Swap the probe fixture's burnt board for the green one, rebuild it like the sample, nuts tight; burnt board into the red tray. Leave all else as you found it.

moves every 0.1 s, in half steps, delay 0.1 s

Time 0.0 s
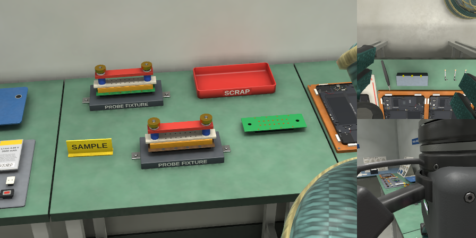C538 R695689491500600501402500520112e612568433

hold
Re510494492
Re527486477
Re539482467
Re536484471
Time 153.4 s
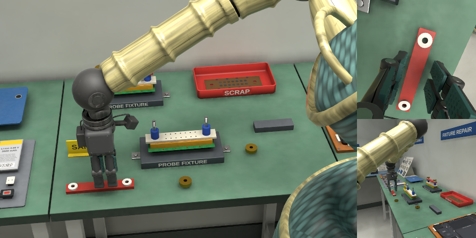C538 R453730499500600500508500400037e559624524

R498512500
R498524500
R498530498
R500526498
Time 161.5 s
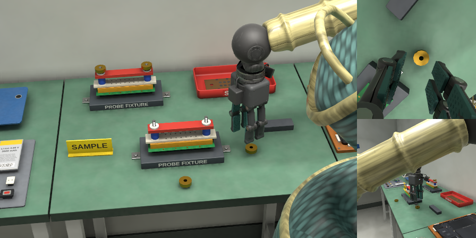C538 R537727528500600500554500416042e653638533

R507516497
R500504498
hold
hold
R500512500
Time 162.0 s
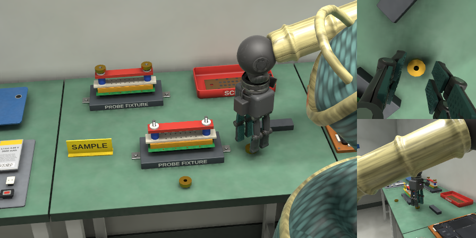C538 R539730528500600500557500418042e654639533

R500524500
R500528500
R500524500
R500514498502498500500
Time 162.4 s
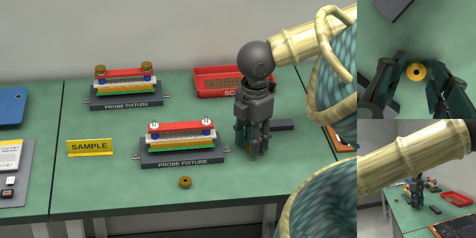C538 R539734528500600500557500418042e653640534

hold
R498498500500500500500
R498498500500500500479
R500500500500500500500
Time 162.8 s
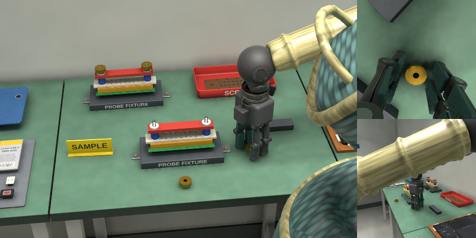C538 R539736528500600500557500418042e652640534

hold
hold
hold
R498500500500500500494
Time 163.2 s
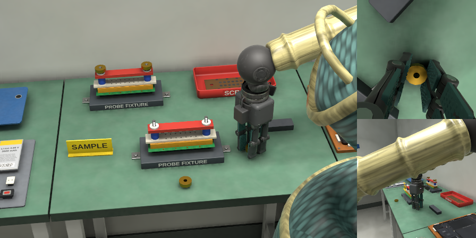C538 R539736528500600500557500418025e652640534

hold
hold
R500494498
R500486498
R500472500
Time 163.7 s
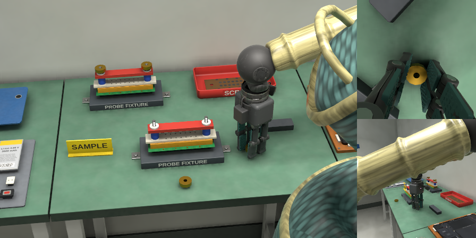C538 R539736528500600500557500418025e652640534

R498460500500494500500e507492493
R492448498500460500500e505494495
R486444499500422500500e498494498
R476442499500402500500e487492502
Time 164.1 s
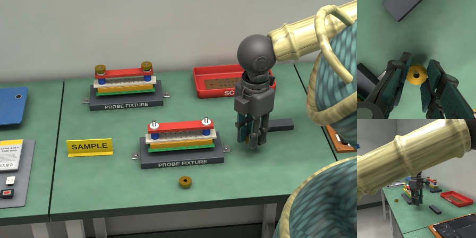C538 R538726528500600500573500431025e654638533

R465444499500396500500e475490505
R460446498500396500500e466492507
R458446498500396500500e466492507
R456454497500396500500e461494511
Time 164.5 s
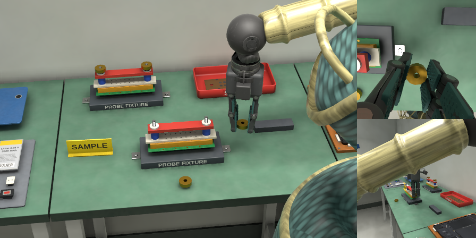C538 R530714527500600500600500502025e648636534

R452464496500396500500e454496513
R445480497500402500500e450502516
R445494497500412500500e448506516
R457500500500434502500e461508513
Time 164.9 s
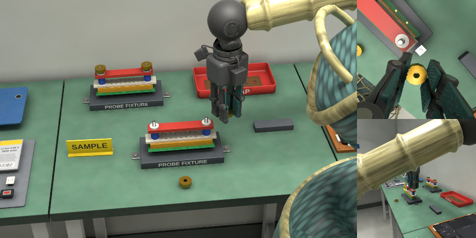C538 R520707527501600500572499569025e637636537

R474502499500460502500
R490500498500482502500
R496500499500494500500
hold
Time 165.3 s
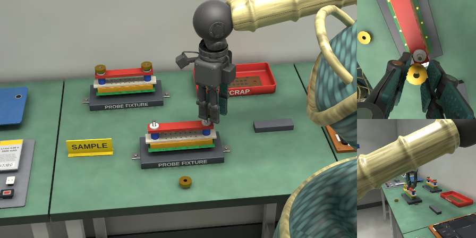C538 R515708527500600500551500586025e634636538

hold
hold
R498500502
R493500505
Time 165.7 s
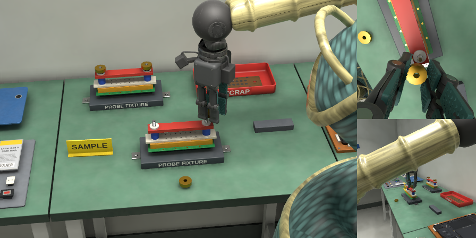C538 R515708527500600500551500586025e633636538

R489500504
R489500504
R491500504
R491502506
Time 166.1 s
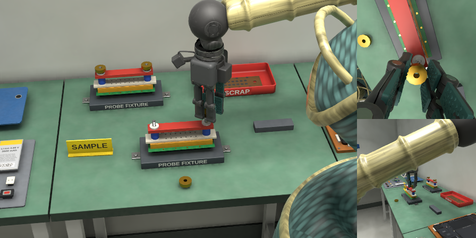C538 R513708528500600500551500586025e631636539

R489502506
R491502502
R496504499
R500506500
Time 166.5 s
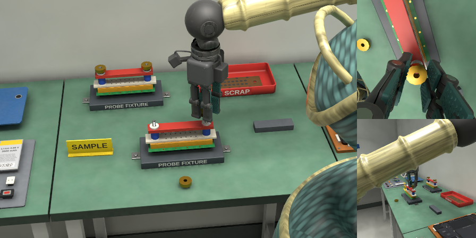C538 R511709529500600500551500586025e630636539

R500508500
R500508500
R500510498
R500510498
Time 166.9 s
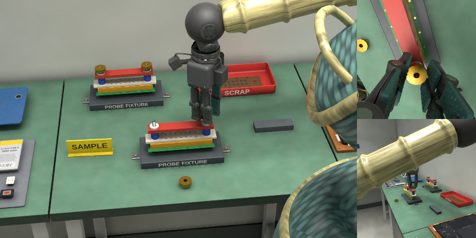C538 R511711529500600500551500586025e629637539

R500510500
hold
R500500500
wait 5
R500500500500544500500
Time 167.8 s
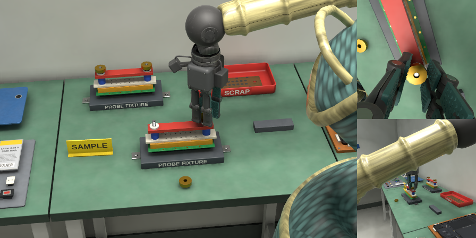C538 R511712529500600500551500586025e629637539

R500500500500586500500e498474489
R500500500500602500500e496474489
R500500500500604500500
R500500498500604500500e495472487
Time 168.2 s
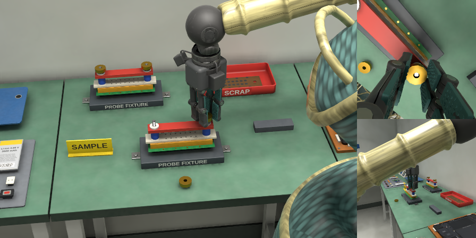C538 R511712529500600500591500541025e629631537

R498500498500604500500
R498500498500604500500e493470486
R498500498500604498500
R498500500500604498500e491468484
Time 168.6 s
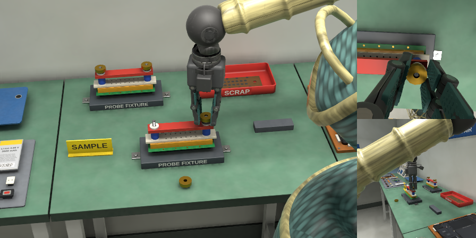C538 R511712529500600500594500465025e627624534

R500500500500606500500
R500500500500608500500e488462479
R498500500500608498500e484460478
R498500500500608498500
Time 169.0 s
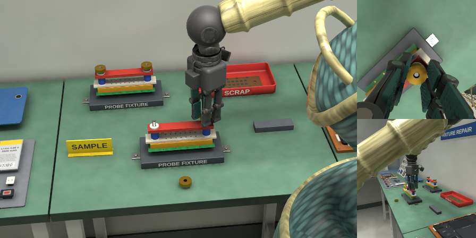C538 R511712529499600500540500408025e625617529

R498500500500608498500e481456474
R498500500500608498500
R500500500500610500500e478452467
R500500500500612500500e476452465
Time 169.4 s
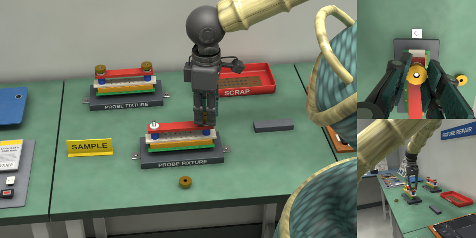C538 R511712529500600500461500408025e621606523

R500500500500614498500e471448460
R498500500500614498500
R498500500500614498500e461444451
R500500500500616498500
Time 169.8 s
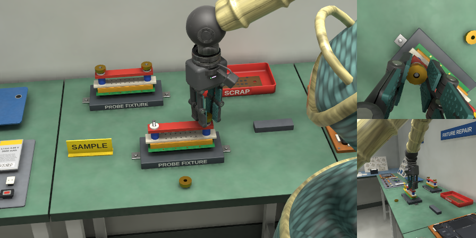C538 R511712529500600500405500469025e614595513

R500500500500618498500e451442439
R500500500502618498500e444444436
R500500500502618498500
R500498500500620498500e429446425
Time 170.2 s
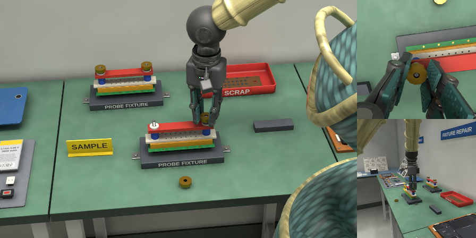C538 R511712529499600500416499554025e602583500

R500500500500604498512
R500500500500520498500e484492487
R500500500500430498500e538528544
R500500500500386498500e563548572
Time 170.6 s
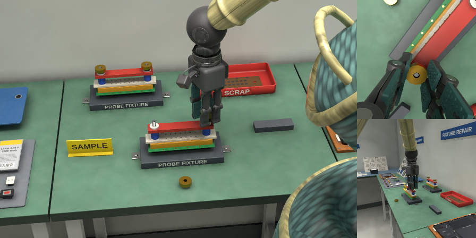C538 R511712529500600500444500583025e599580496

R500500500500378500500
R500500500500378500500e561560571
R500500500498378500500
R500500500498382500500e549562563
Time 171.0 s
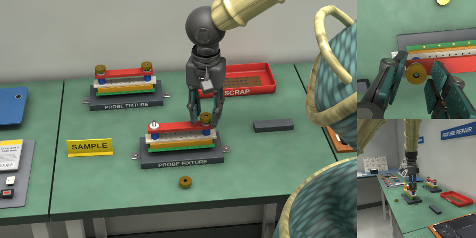C538 R511712529500600501400500507037e612592511

R498500500500386500500
R498500498500386500500e537558548
R500500498500386500500
R500500500500388500500e529554540
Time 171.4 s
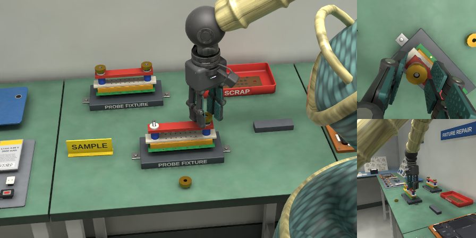C538 R511712529500600500430501428037e620605521

R498500500500390500500
R498500500498392500500e520550533
R500500500498392500500
R500502500500392500500e517544526
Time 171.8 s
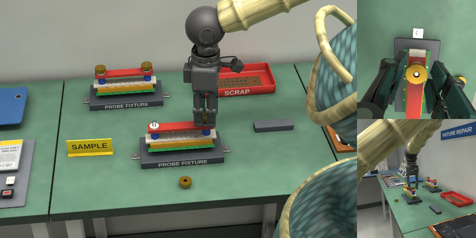C538 R511712529500600500505500400037e624615528

R498500498500390500500
R498500498500392500500e514540523
R500500500500394502500
R502500500500396500500e513538519
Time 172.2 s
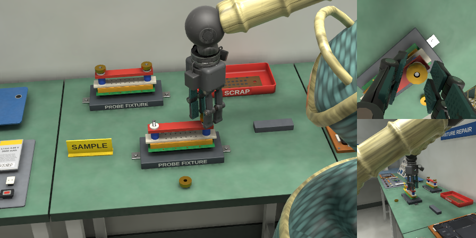C538 R511712529500600500570500428037e626622532

R500500498500396500500
R498500498500396500500e505532515
R498500500500396500500
R500500500500396500500e505534515
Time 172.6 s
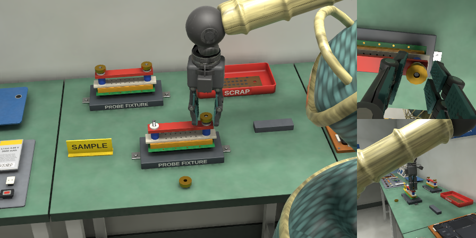C538 R511712529500600500600500498037e628629536

R498500500500396500500
R500500500500398500500
R500500500500404500500e504528511
R500500498500440500500
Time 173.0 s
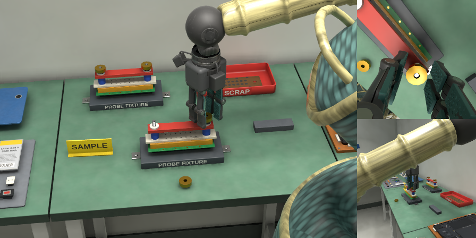C538 R511712529500600500572500569037e629635538

R500502500500478500500
hold
R498498498
hold
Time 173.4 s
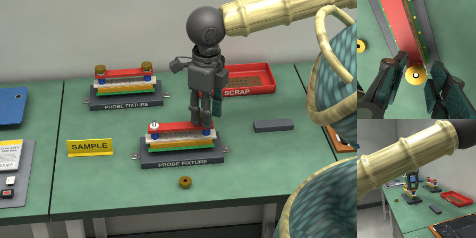C538 R511712529500600501551500586037e630638540

hold
R500500500500544500484
R500500500500588500500e496478491
R498500498500604500500
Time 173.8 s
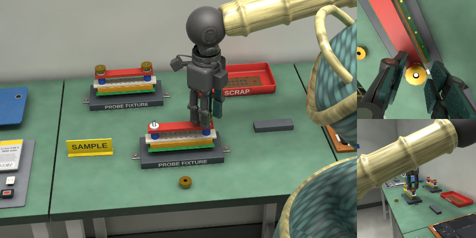C538 R511712529500600500575500566027e629635539

R500502498500604500500e496474489
R500502498500604500500
R500502498498604500491e494474489
R500502498500604500500
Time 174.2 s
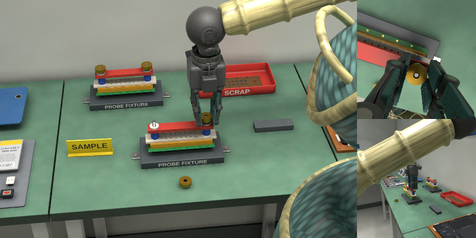C538 R511712529500600500600500493027e628629536

R500502498500602500500e493472486
R500502498500604500500
R500502498500606500500e489466482
R498502498500608500500
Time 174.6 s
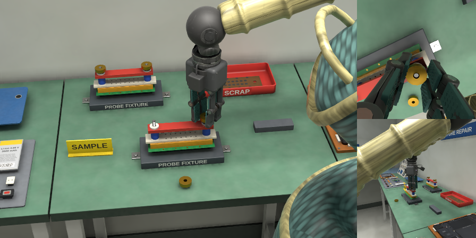C538 R511712529500600500566500425027e627622532

R498502498500608500500e488464479
R498502498500608500500
R500502500500610500500e484460476
R500502500500610500500
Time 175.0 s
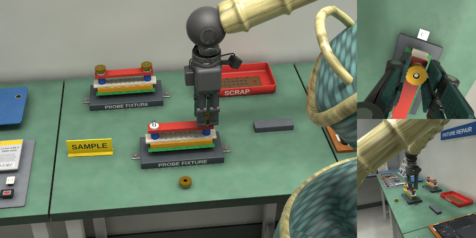C538 R511713529500600500491500400027e624613527

R500502500500610500500e478454469
R500502500500610498500
R500502500500612498500e471450464
R500502500500614500500
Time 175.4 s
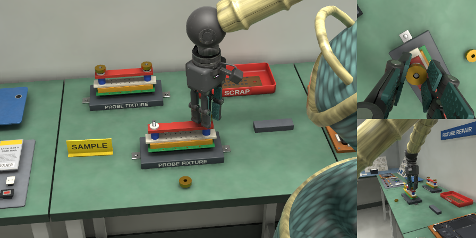C538 R511713529500600500420500440027e618602520

R500502500500614500500e462446454
R500502500500616498500
R500502500500618498500e450442443
R500502500500620498500
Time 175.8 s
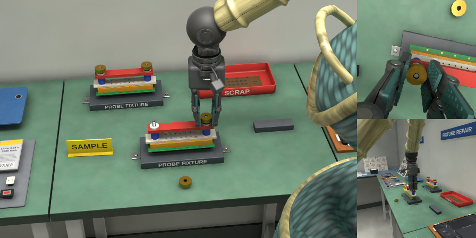C538 R511713529499600500403499523027e610590509

R502502500500620498500e440446433
R502502500500620498500
R502502500500602498510e439458437
R502502500500520498500
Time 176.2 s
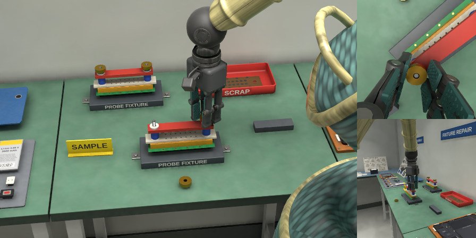C538 R511713529499600500453499588027e597579495

R502502500500432498500e536528544
R502500500500388500500
R500500500500380500500e561556571
R496498497500380498500
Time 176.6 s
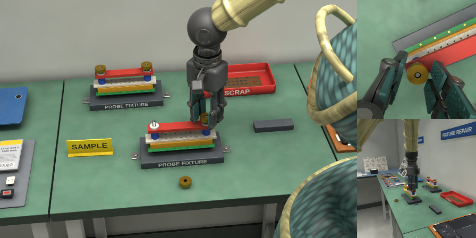C538 R511713529500600500408499539037e608588506

R498500500500382500500e549562563
R500500500498384500500
R502502500500386500500e540560553
R498500498500386500500
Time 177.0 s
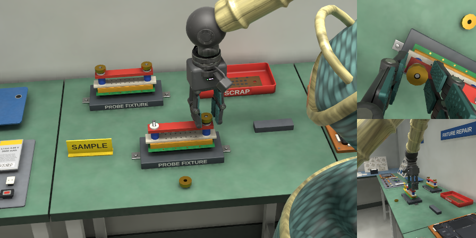C538 R511713529500600500411500454037e617600518

R498500498500386500500e528556542
R498500500500388500500
R500502500498390500500e522550533
R500500500498392500500e520550531
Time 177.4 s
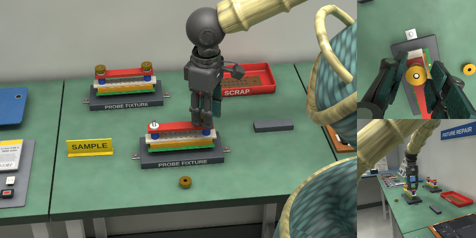C538 R511713529500600500475500403037e623612526

R498500500500392500500
R498500500500392500500e515542526
R498500498500392500500
R500500498500392500500e514540521
